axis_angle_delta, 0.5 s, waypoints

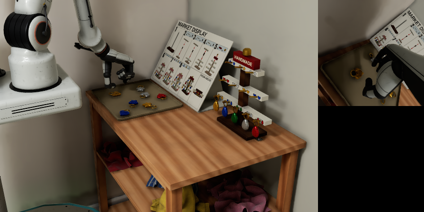R 452 240 55, 6 -7 -100, 94 35 4, 28, tips 23 32 155, 23 102 156, 9 62 105, -14 57 94, -30 55 85. Camera -146 -1335 726, 41 81 -42, 89 -45 -1

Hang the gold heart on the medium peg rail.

position: -1.5 2.1 -1.8; rotation: 0.32 0.11 -0.94 15.4; gripper: 2.9; thumb: 0.0 0.0 0.0; index: 0.0 0.0 0.0; middle: 0.0 0.0 0.0; ring: 0.0 0.1 0.0; little: 0.0 0.1 -0.1
